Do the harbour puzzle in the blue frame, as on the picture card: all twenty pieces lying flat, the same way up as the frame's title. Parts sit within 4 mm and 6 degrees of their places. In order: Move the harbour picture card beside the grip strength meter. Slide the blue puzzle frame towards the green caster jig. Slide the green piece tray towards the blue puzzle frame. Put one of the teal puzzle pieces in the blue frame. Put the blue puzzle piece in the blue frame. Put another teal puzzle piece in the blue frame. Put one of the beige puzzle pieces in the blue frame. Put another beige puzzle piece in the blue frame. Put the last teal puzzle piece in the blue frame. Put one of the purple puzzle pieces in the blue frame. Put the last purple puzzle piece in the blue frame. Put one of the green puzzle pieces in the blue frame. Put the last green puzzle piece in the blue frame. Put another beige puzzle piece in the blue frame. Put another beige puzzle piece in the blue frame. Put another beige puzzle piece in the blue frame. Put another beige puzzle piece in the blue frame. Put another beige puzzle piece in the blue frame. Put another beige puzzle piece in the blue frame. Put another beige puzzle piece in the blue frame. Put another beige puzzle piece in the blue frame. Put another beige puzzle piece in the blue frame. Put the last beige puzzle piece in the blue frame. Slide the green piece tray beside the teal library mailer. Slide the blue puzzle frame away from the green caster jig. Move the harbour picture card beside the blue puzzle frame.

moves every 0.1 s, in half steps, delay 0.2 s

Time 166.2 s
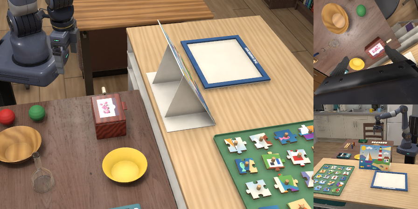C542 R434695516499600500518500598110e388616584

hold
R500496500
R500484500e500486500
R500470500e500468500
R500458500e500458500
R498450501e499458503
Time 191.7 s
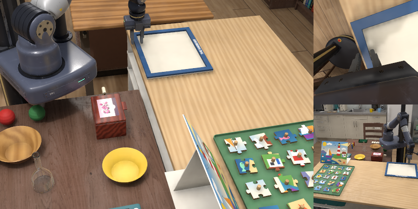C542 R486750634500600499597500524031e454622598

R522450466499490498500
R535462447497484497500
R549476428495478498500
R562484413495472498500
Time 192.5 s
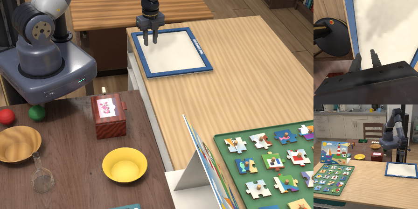C542 R505737607503600494585500553031e459612580

R570498403495470494500
R570498403493468494500
R568498403493468494500
R568498403495468494500
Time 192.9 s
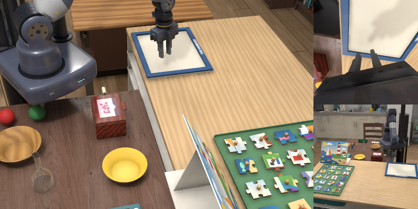C542 R518736588508599492572500569031e464612571

R568498403495468494500
R568498403495468494500
R568498403496470491500
R568498403496470491500
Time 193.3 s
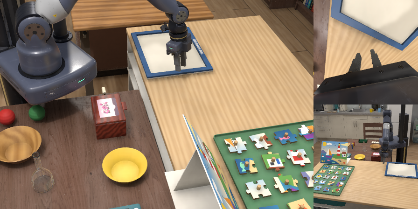C542 R534736566514599491553500585031e470614560

R566498404497468493500
R569498405497468493500
R569498405497468493500
R571498404499468492500
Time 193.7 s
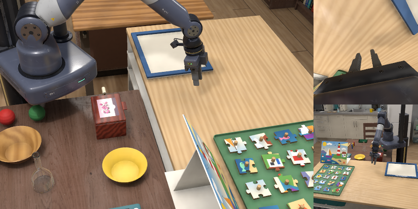C542 R549736545521598493531500595031e476618547

R567500406499468492500
R566502404499468492500
R569504405500468491500
R569508405500468491500
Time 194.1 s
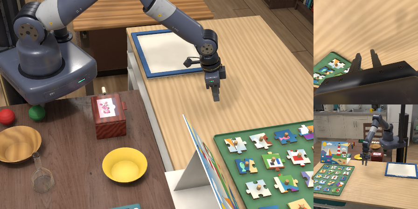C542 R566737521527596499505500600031e483629531

R562512413499470492500
R551516429499474492500
R536518449499482494500
R522518466500488496500
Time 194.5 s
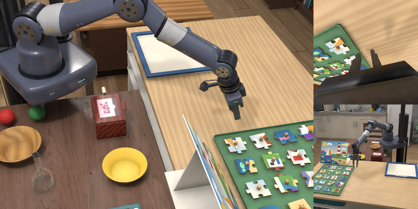C542 R580740502532595506482500598031e488645519

R511512482501494497500
R504504494
hold
hold
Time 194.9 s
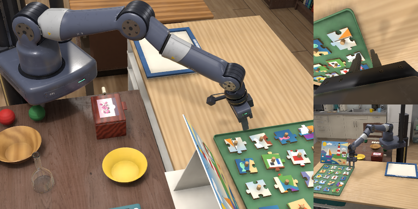C542 R583743497533594508477500597031e489654516

hold
hold
R496498502
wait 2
R498496501
hold
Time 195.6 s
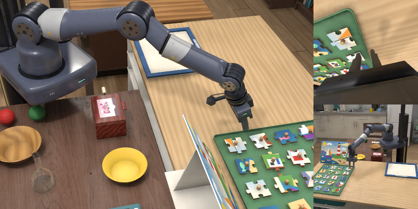C542 R583743498533594508477500597031e489654516

hold
R500510500
R502522499500498500500
R500528500
R497526499
R497522499
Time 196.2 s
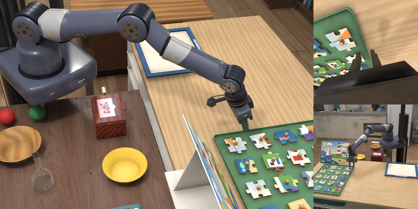C542 R584746498533594508476500597031e490658516

R497516499
R498510501
R498506501
hold
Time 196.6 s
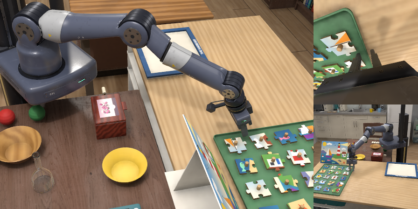C542 R584751497533594508476500597031e490660515

hold
hold
R497498499500500500470
hold
hold
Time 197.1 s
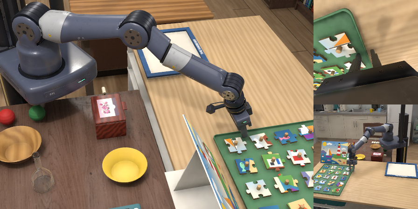C542 R584752498533594508476500597031e491661515

R496498502
hold
hold
R497496503
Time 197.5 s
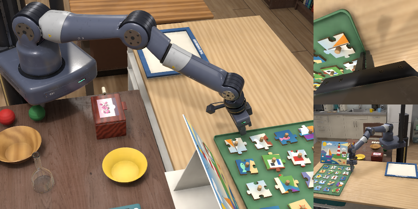C542 R584752498533594508476500597003e491661515

R495496513
R491496528
R488498541499500503500
R486498552
